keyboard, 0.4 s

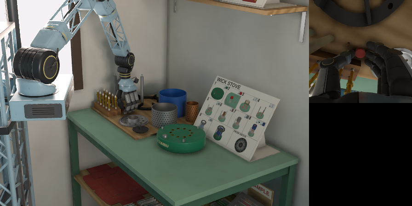R -155 879 2318, 0 100 0, 73 0 -69, 30, tips 0 -28 176, 30 24 178, 0 25 178, -30 25 178. Base. Camera 1717, 0 34 94, 100 -1 0

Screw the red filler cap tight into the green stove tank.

> d1 r20 s1 q1 x17 thumb 0 6 -2 index 0 -4 -1 middle 0 -5 -1 ring 0 -4 -1
